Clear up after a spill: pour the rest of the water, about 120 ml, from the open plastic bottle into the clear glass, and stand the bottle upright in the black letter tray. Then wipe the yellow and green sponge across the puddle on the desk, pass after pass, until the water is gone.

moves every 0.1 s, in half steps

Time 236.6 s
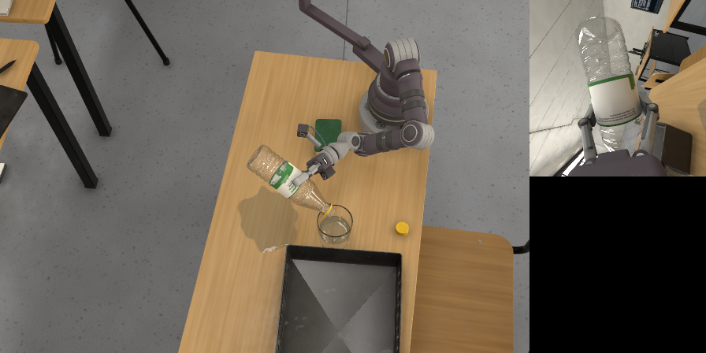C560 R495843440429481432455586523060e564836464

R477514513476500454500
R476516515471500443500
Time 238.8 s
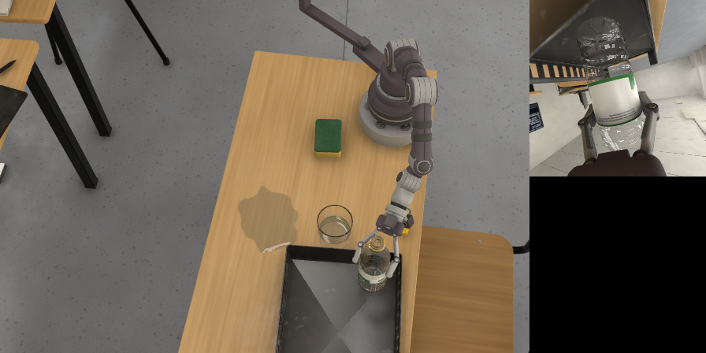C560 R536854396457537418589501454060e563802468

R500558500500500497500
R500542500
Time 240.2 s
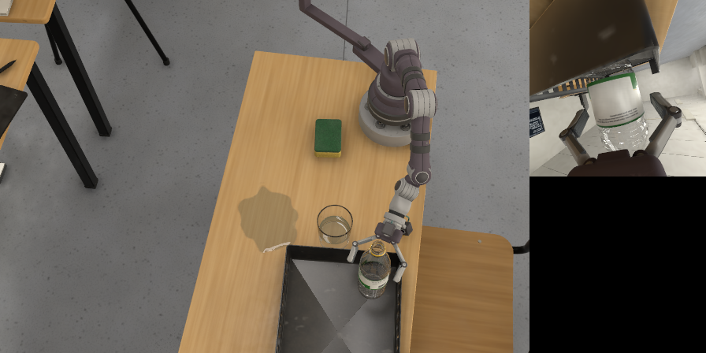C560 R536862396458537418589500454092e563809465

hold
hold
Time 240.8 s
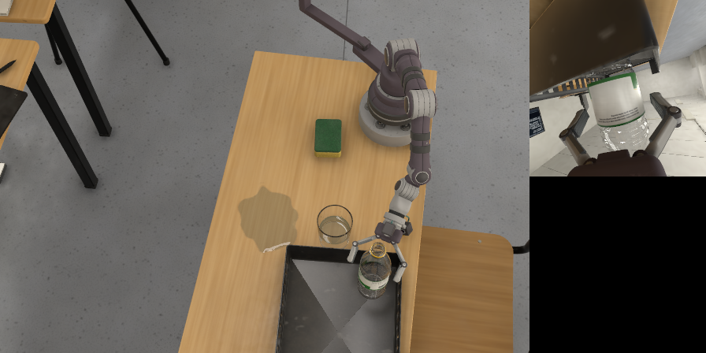C560 R536862397458537418589500454092e563809465

R516496532
R528492556
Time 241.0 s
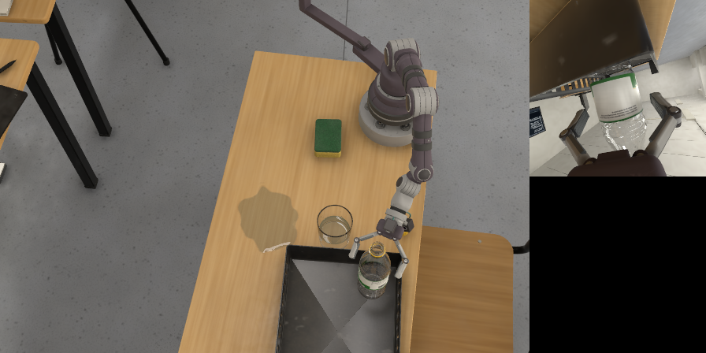C560 R538861399458537418589500454092e563808466

R533488573501496499500e506456521
R519476587509484497500
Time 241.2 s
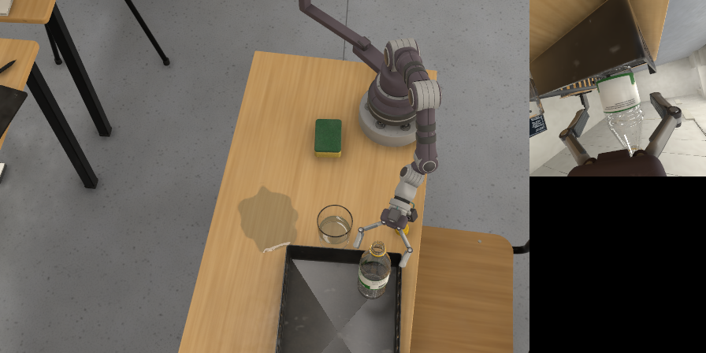C560 R541860406459538417589500455092e565804468

R494468596516472493500
R464472602524464491500e417404578
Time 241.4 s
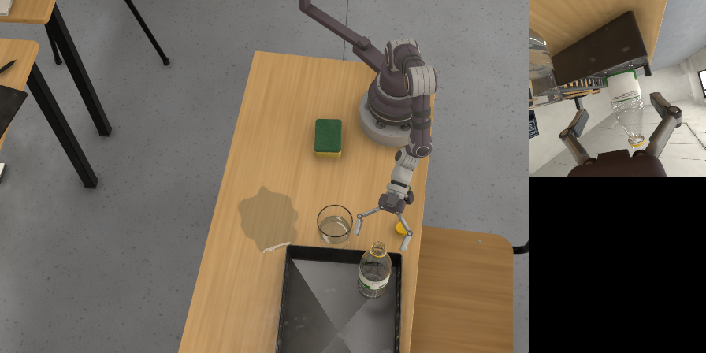C560 R540858414467543416593501463092e562797471

R445482607531462490500e393418590
R434488611534462490500e394440595
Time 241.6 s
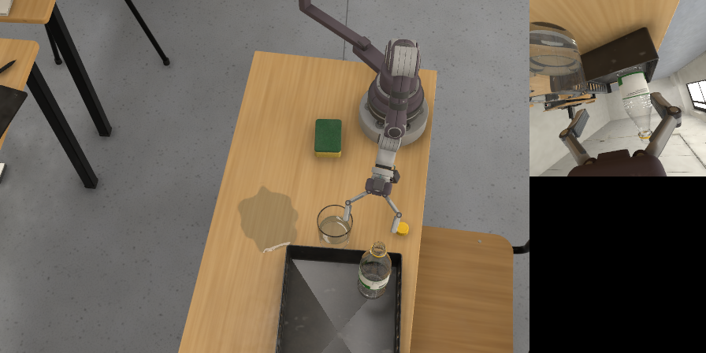C560 R535857423477553418596501473092e554790478

R430492618536458491500
R430496627534458493500
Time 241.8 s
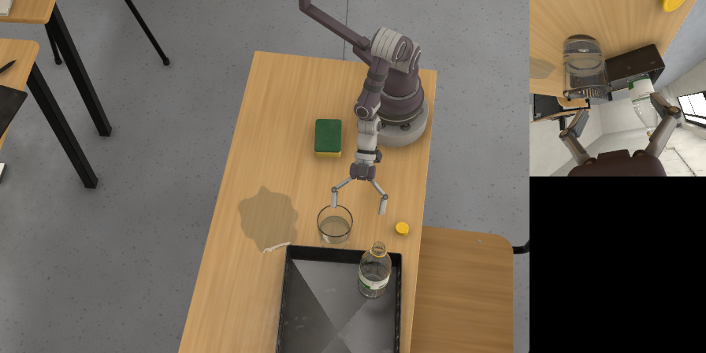C560 R529857433487562423599500484092e546786486

R434502634531460495500
R439506640530466499500
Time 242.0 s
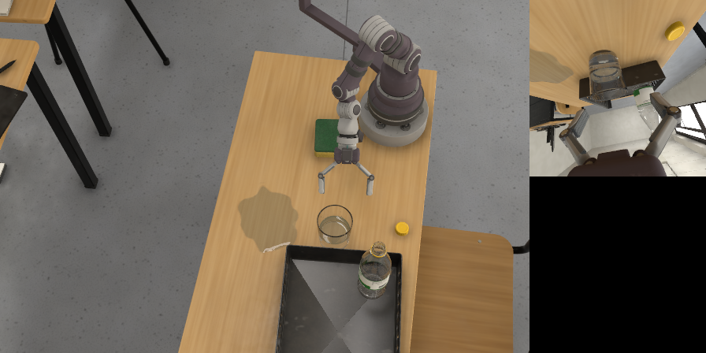C560 R523857444496569428600500495092e541784492

R445510646528472501500
R455514650525480501500
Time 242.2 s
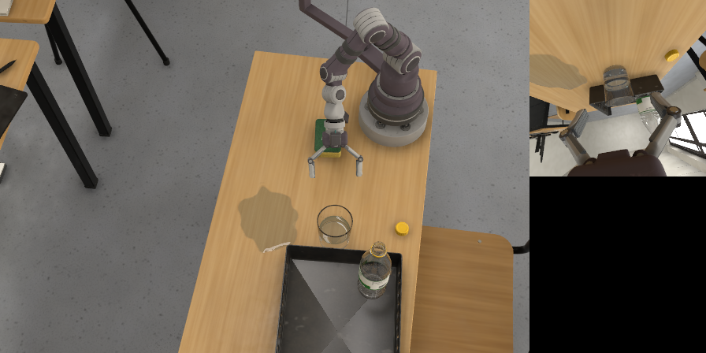C560 R519858456501574433600500502092e538784497

R464518655524488499500
R478522655521498499500
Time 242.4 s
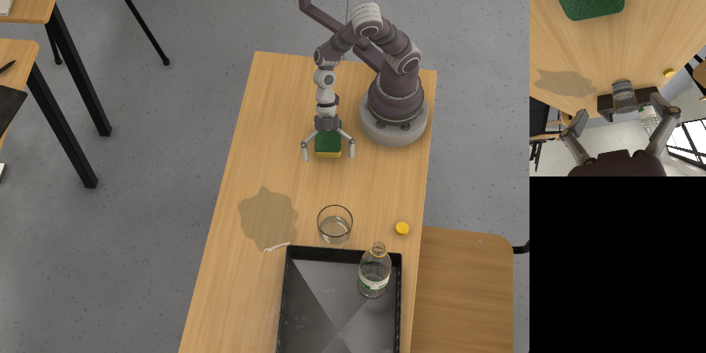C560 R516859468503579438600500505092e536783501

R491526657520508501500
R504530647517514500500
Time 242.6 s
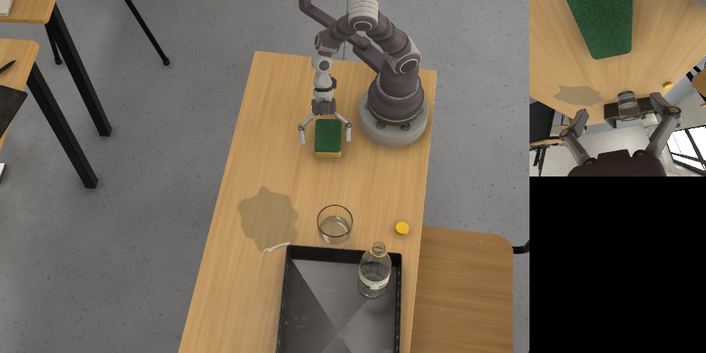C560 R515861478502581441600500504092e535783505

R513536633514518500500
R515538604510518499500
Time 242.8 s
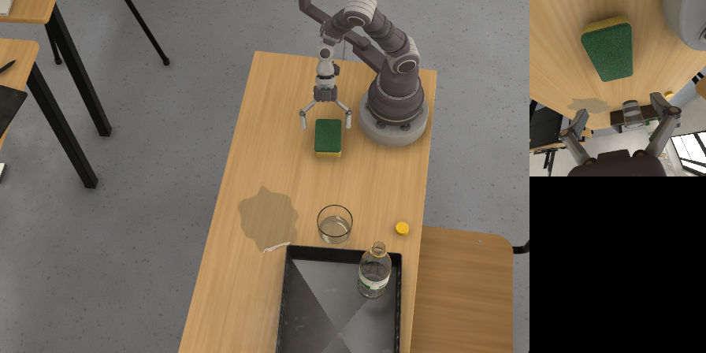C560 R517864492499583445600500497092e534784509

R512540568507514499500
R507534537
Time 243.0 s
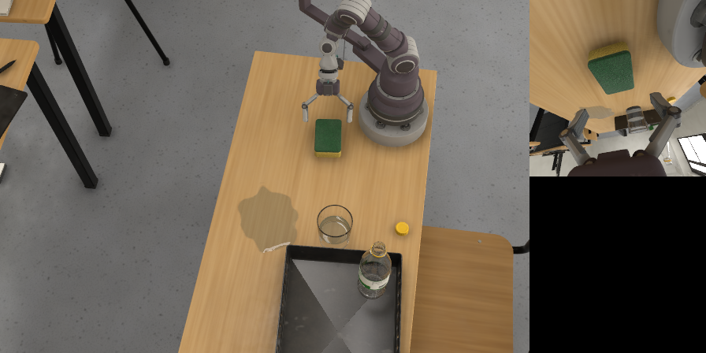C560 R518868497497584446600500493092e531786511

hold
R501510507
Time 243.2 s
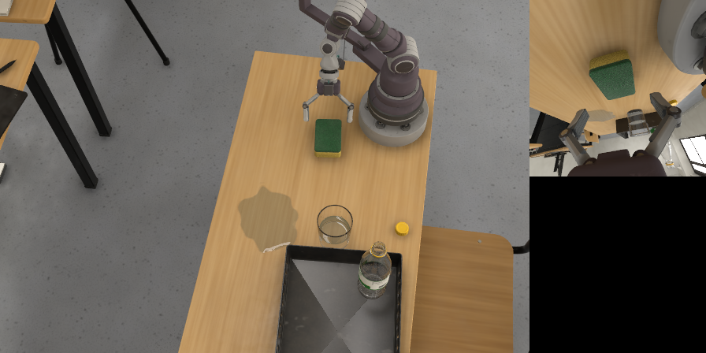C560 R518869498496585447600500493092e529787512

hold
hold
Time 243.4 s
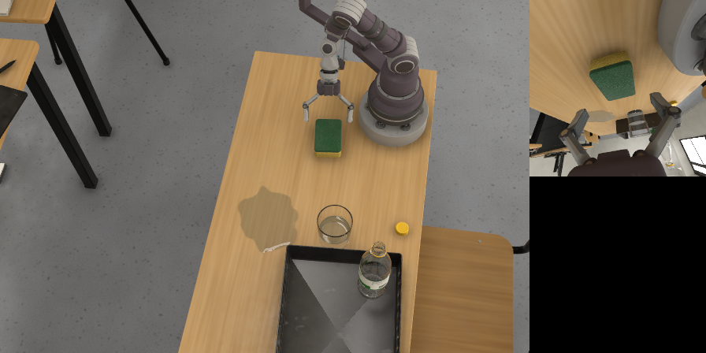C560 R518870498496585447600500493092e529788512

hold
R500514497
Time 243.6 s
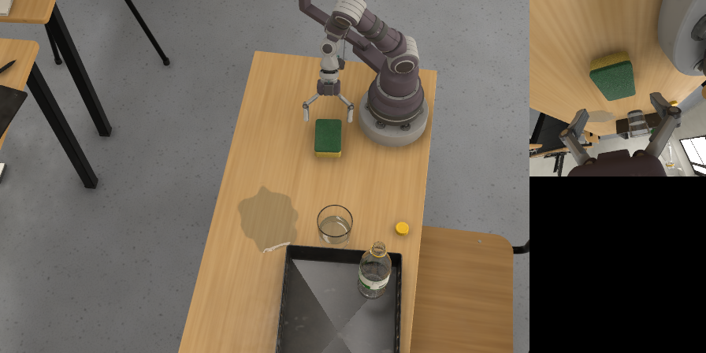C560 R518870499496585447600500493092e529788512

R500528494
R500544492500498500500
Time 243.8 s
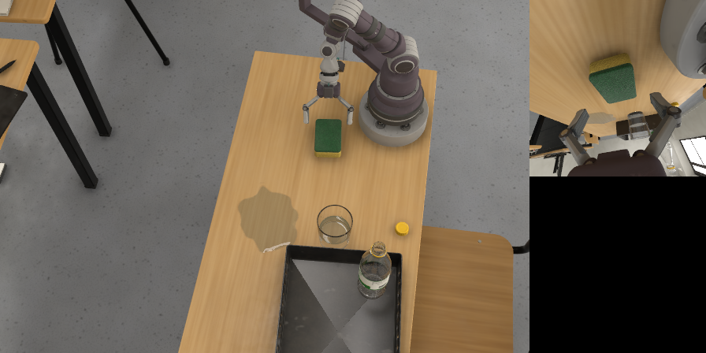C560 R518872498497585447600500493092e527789512

R499550490500498500490
R499548490
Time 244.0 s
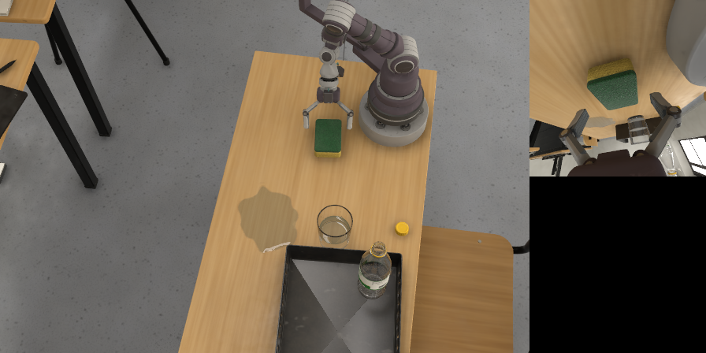C560 R518877497497585447600500494091e523793513

R499540493500498500500
R500526494
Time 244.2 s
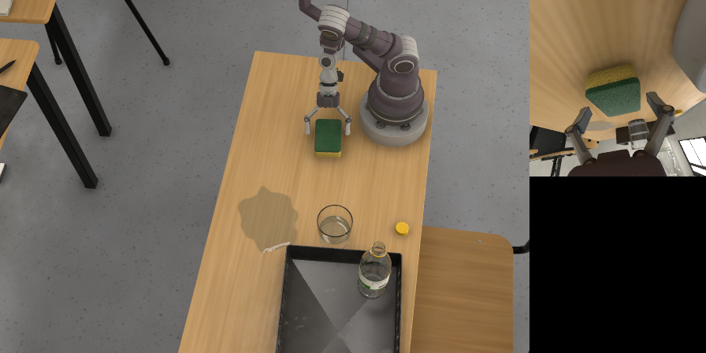C560 R518880496497585447600499494082e521796513

hold
R500504500
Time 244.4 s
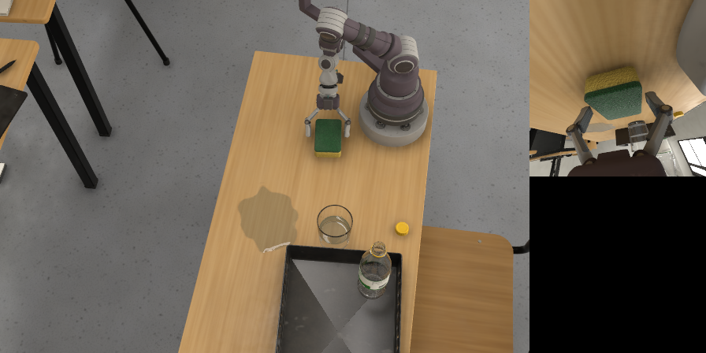C560 R518881496497585447600500495082e520798513

R500500500501500501462
hold
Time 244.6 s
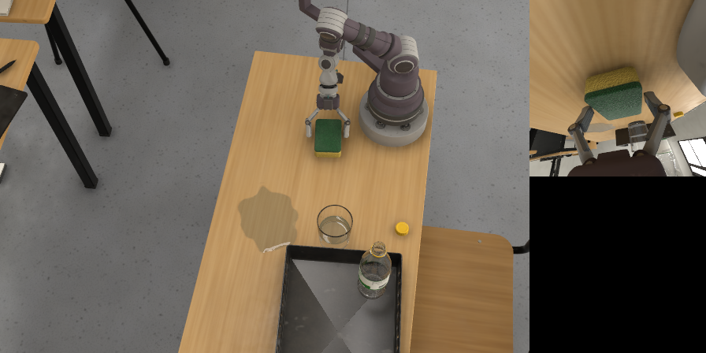C560 R518881496497585447600500495076e520798513

hold
hold
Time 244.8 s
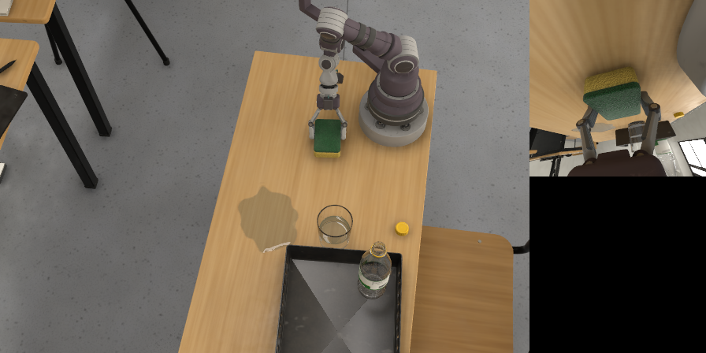C560 R518881496497585447600500495060e520798512

hold
hold
